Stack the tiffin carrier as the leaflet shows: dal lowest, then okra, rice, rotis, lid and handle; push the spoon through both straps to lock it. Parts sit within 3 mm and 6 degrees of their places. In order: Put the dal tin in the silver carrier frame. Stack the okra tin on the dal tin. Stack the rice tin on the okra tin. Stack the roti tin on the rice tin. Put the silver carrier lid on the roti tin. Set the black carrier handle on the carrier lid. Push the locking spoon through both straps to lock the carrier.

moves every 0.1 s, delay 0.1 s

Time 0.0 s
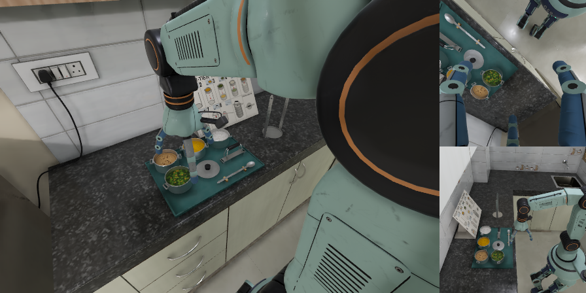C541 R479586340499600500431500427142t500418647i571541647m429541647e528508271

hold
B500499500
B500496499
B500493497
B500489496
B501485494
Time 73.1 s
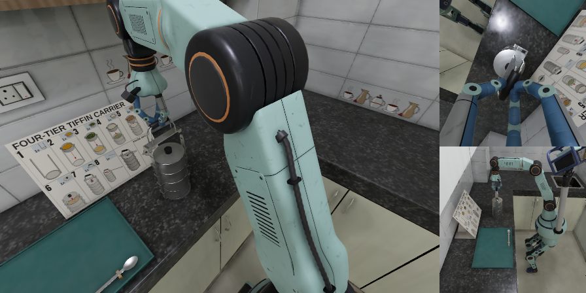C542 R454578370499600499426500567010t500479647i510506644m497506645e506520302

R500500500
hold
R500500500500501500500
R501503499500503500500
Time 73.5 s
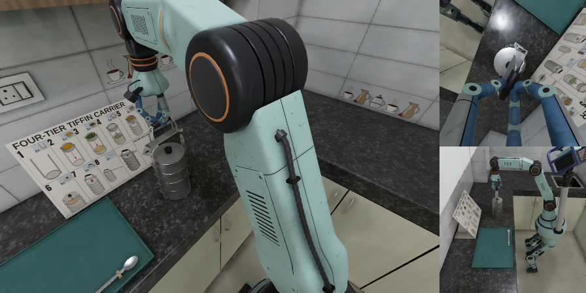C541 R454578371500600500426500567010t500479647i510506644m497506645e506520302

R503505498501505501500
R503507498501505501500
R501508499
R500508500
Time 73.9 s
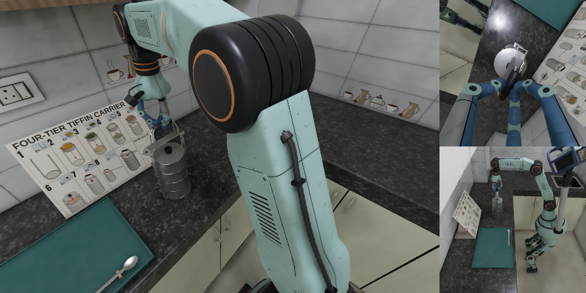C541 R455581370499600501431499572010t500479647i510506644m497506645e507519301

R500507500
hold
hold
R500500500
hold
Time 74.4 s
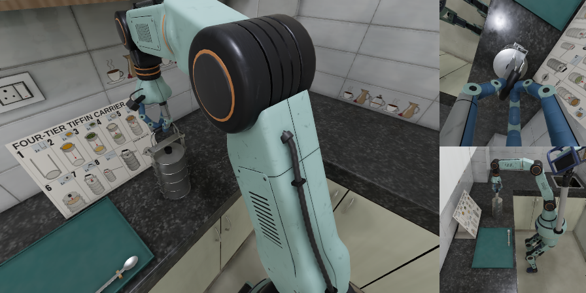C541 R455583370499600501431499572010t500479647i510506644m497506645e507519301

R500501500t500513495m508489493
R500505500
R500510500
R500512499
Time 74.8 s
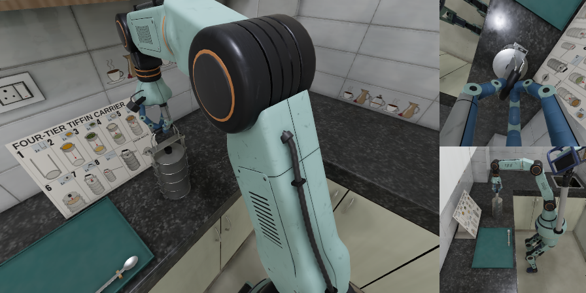C541 R455586370499600501431499572010t500479647i510506644m497506645e507519301

R500512499
R500510500
R500508500
R500504500
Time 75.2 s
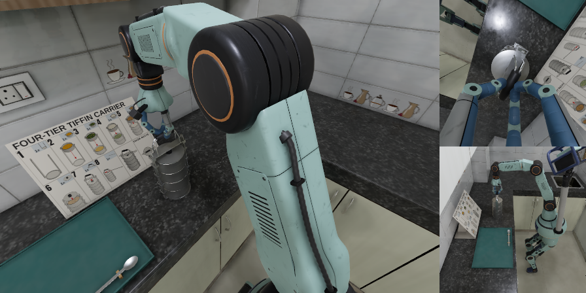C541 R455590370499600501431499572010t500479647i509506644m497506645e506519301

R500503500
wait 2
Rt500512495m509491494
Rt500502500i502500501m499497500
Rt500479505i522512508m475511508
Rt500459505i547526507m455522508
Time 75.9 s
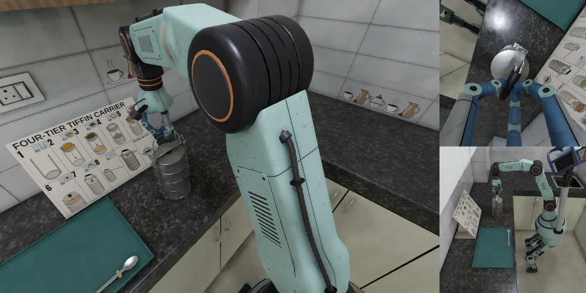C541 R455590370499600501431499572010t500479647i510506644m497507645e506520301

Rt500449500i553530502m439532501
Rt500462496i541524496m457523497
Rt500476495i523514494m471515493
Rt500489497m486507495
